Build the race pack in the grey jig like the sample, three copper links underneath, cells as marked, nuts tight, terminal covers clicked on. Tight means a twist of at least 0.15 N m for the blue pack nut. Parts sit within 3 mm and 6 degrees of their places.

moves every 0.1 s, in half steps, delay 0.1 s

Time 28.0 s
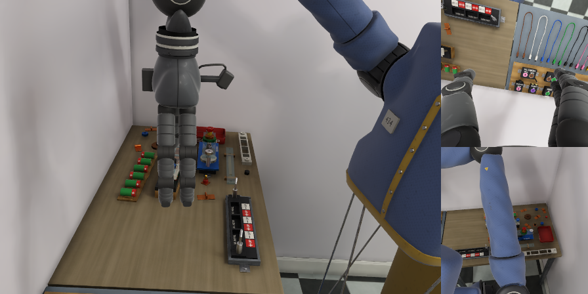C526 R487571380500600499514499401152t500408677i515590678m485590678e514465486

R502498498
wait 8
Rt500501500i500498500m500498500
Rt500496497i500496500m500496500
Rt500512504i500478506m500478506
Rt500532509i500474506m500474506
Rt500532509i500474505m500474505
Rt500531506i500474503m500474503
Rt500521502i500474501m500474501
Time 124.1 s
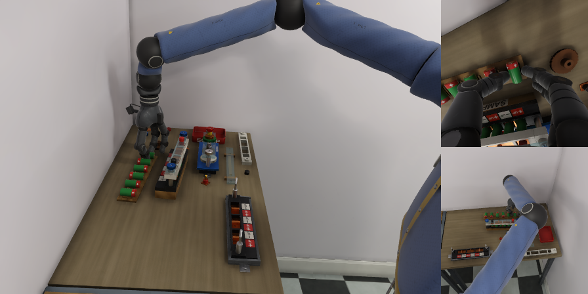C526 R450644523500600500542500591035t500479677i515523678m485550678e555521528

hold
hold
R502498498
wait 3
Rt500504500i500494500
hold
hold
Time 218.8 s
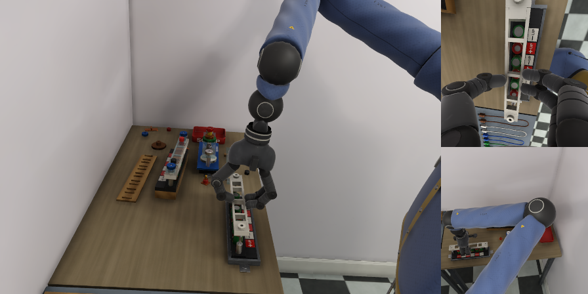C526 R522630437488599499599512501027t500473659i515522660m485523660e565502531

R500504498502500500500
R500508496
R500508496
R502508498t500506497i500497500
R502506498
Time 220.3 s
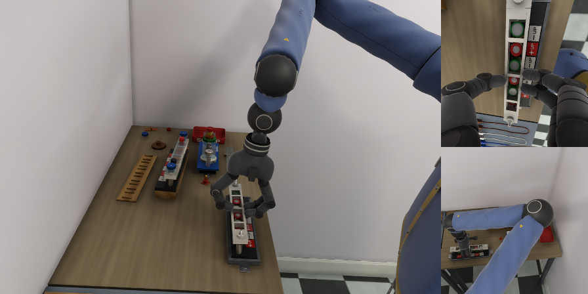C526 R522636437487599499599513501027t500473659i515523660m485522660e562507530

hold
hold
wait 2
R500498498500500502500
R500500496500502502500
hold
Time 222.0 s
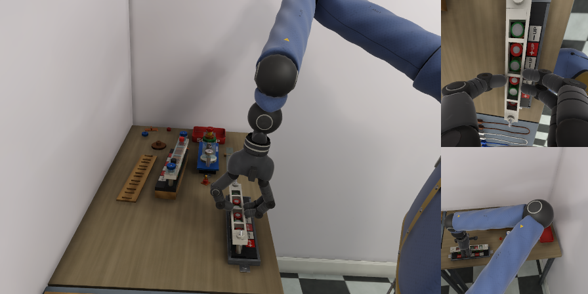C526 R521636437487599499599513500027t500474659i515523661m485523660e562508530

R502498494
R502498496
R502498498
Ri500496498m500497499
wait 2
R502500498
R502504498
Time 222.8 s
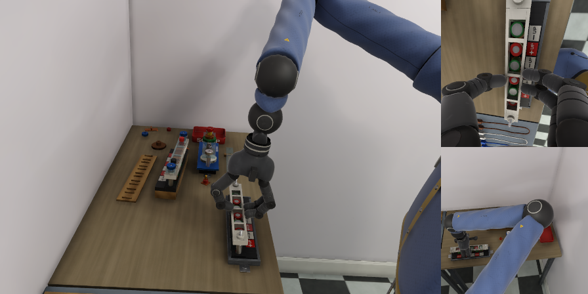C526 R522636437487599499599513500027t500474659i515523660m485523660e562508531

R502504498
hold
R500498498
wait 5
Rt500503498i500498499m500498499
Rt500501500i500499500m500499500
Rt500499500i500501500m500501500
Rt500497500i500503500m500503500
Rt500496500i500504500m500504500
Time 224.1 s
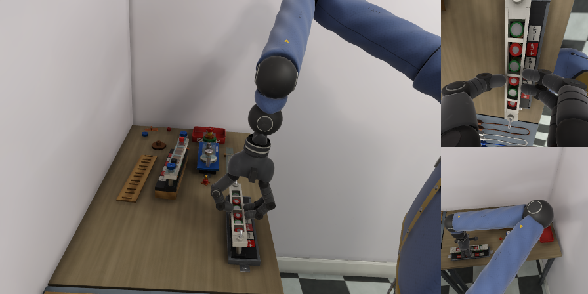C526 R522637437487599499599513500028t500473659i515523660m485524660e562508531

Rt500496500i500506500m500506500
Rm500504500
hold
hold
hold
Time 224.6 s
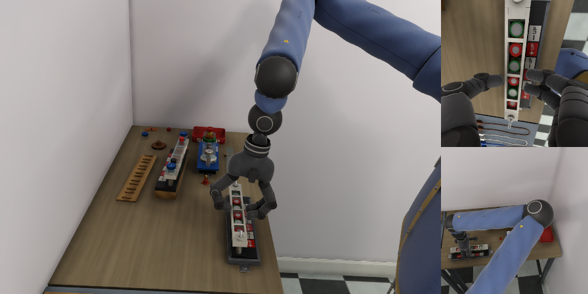C526 R522637437487599499599513500038t500469659i515530660m485529660e562508531

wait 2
R502484496t500508500i500495500m500495500
R500466500
R496442510i500495500m500495500
R488426526i500495500m500495500
R475430558i500495500m500496500e565464541
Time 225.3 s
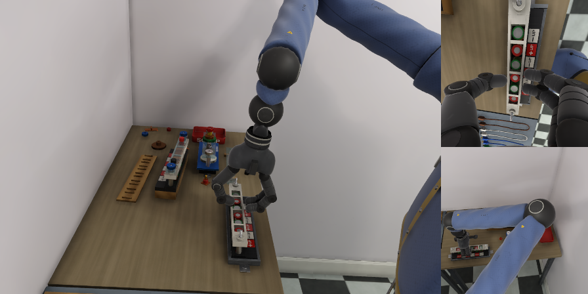C526 R521630438487599499599513500027t500476659i515525660m485525660e565504532

R463444587t500502500e573478551
R454462603500498496500t500500498i500499499m500498499e569494553
R450476607502496494500t500501499i500499500m500499500e555502543
R450480609504496492500i500499499m500498499e542502531
R450480607504494490500t500499500i500500501m500500501e528500520
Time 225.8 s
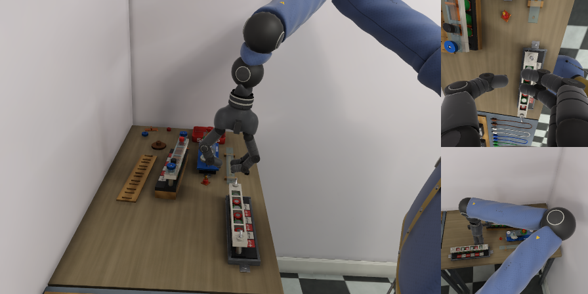C526 R509616465490599499599510502021t500477658i515521660m485520660e585498545

R450482609504492488500t500501500m500501500e516498510
R450484609504492486500m500501500e502474488
R450484609504492486500e492458472
R448480609504492486500e480470470
R450480609504492486500i500500499e468488469
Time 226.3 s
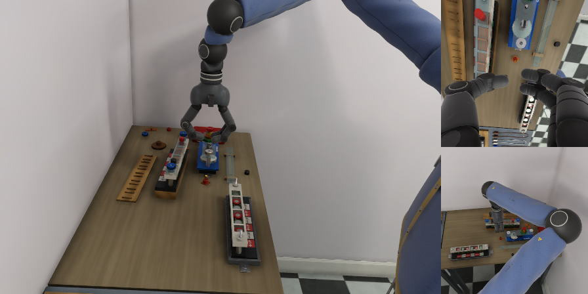C526 R497612493502600500600498509020t500478658i515521661m485521660e587493543

R450484609504492486500e459496465
R450486609504492488500e451502463
R450490605504494488500e443508459
R456506595504494492500e441520463
R461526583504496494500
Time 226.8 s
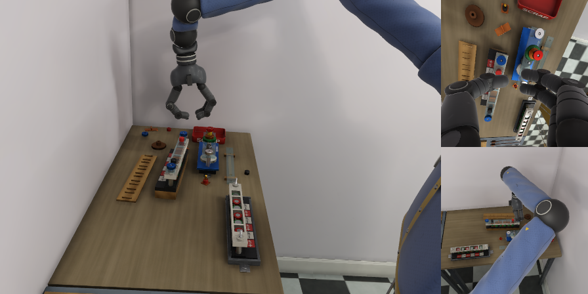C526 R483609528515599501597485517020t500478658i515521660m485521660e574492533

R471552568
R477574548
R488588528
R494590510
R498570500
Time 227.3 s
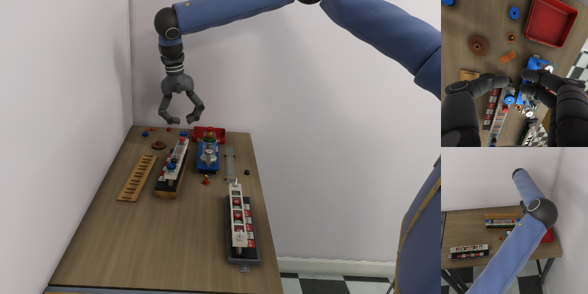C526 R476627543518598502597482518020t500478658i515521660m485521660e565507533

R500542496
R502516496e496526508
hold
hold
hold
